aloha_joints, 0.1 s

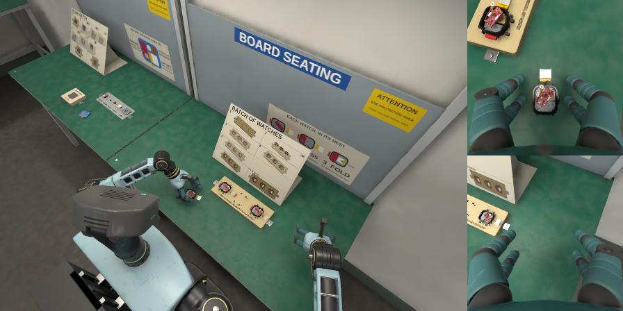R joints 73 91 -70 122 -92 58 -83, 483 -326 984, 51 25 -82, 43 -90 -1, 87, tips 19 -52 131, 19 52 131, -19 52 131, -19 -52 131. L joints -7 47 -3 129 -110 83 -132, 373 190 845, 14 -51 -85, -96 -27 0, 60, tips 19 38 131, 19 -38 131, -19 -37 131, -19 39 131. Torso joints 661. Base. Camera 63 -309 1891, 46 38 -81, 64 -77 0
[-0.123, 0.822, -0.055, 2.248, -1.912, 1.455, -2.296, 0.54, 0.019, 0.038, 0.131, 0.019, -0.038, 0.131, -0.019, -0.037, 0.131, -0.019, 0.039, 0.131, 1.278, 1.594, -1.225, 2.128, -1.597, 1.006, -1.457, 0.78, 0.019, -0.052, 0.131, 0.019, 0.052, 0.131, -0.019, 0.052, 0.131, -0.019, -0.052, 0.131, 0.661, 0.000, 0.000, 0.000]

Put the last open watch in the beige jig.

[-0.125, 0.821, -0.054, 2.248, -1.911, 1.453, -2.297, 0.50, 0.019, 0.034, 0.131, 0.019, -0.034, 0.131, -0.019, -0.034, 0.131, -0.019, 0.035, 0.131, 1.279, 1.595, -1.225, 2.129, -1.597, 1.007, -1.456, 0.78, 0.019, -0.052, 0.131, 0.019, 0.052, 0.131, -0.019, 0.052, 0.131, -0.019, -0.051, 0.131, 0.661, 0.000, 0.000, 0.000]
